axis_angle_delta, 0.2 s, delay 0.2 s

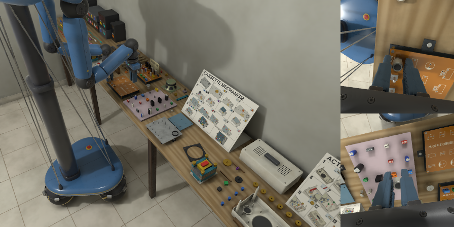R 364 -167 181, 0 0 -100, 0 100 0, 17. L 325 126 33, 0 0 -100, 100 1 0, 24. Base. Camera -253 -1360 1068, 46 60 -65, 82 -58 4

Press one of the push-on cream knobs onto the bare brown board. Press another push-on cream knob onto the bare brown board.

right position: -0.6 2.4 -1.3; rotation: 0.10 -1.00 0.01 0.1; gripper: 0.0
left position: 0.0 0.0 1.5; rotation: 0.72 -0.60 0.33 0.1
base: 0.0 0.0 0.0
